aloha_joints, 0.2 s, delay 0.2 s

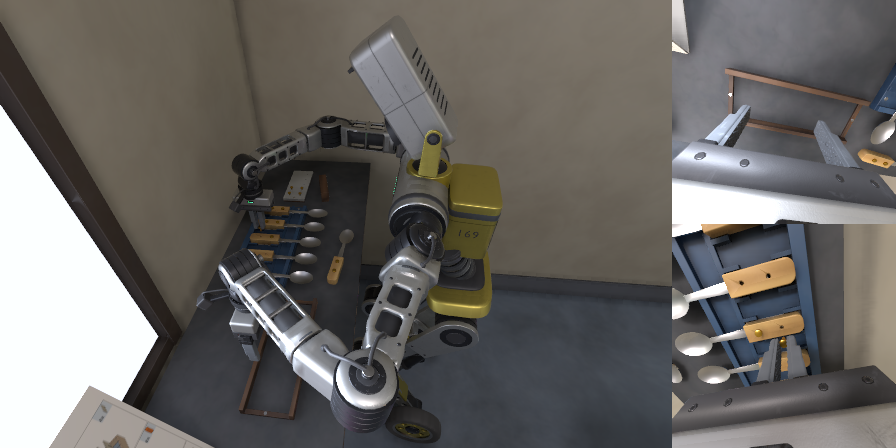R joints 90 7 -92 64 -89 89 -40, 522 -9 79, 0 0 -100, 99 12 0, 10. L joints 120 84 -114 119 -85 94 41, 344 370 122, 0 0 -100, 11 -99 0, 90. Torso joints 320. Base. Camera 68 722 792, 20 -72 -66, -97 -24 -3
[2.094, 1.465, -1.992, 2.078, -1.477, 1.637, 0.718, 0.82, 1.576, 0.126, -1.600, 1.121, -1.554, 1.546, -0.696, 0.09, 0.320, 0.000, 0.000, 0.000]

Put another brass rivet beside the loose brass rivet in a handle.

[2.094, 1.465, -1.992, 2.078, -1.477, 1.637, 0.718, 0.82, 1.555, 0.086, -1.610, 1.088, -1.566, 1.527, -0.690, 0.00, 0.320, 0.000, 0.000, 0.000]
